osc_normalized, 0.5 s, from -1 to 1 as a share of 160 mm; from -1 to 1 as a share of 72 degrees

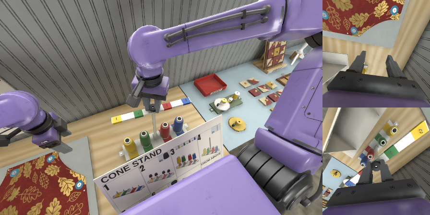R 368 -117 274, 0 0 -100, 60 80 0, 25. L 430 208 172, 0 0 -100, 100 0 0, 59. Base. Head -25 54. Camera 116 -31 635, 53 -25 -81, -42 -91 0

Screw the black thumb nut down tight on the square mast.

[0.000, 0.000, 0.000, -0.001, 0.000, 0.097, 1.00, 0.000, 0.000, 0.000, 0.000, 0.000, 0.000, -0.26, 0.000, 0.000, 0.000, 0.000, 0.000]
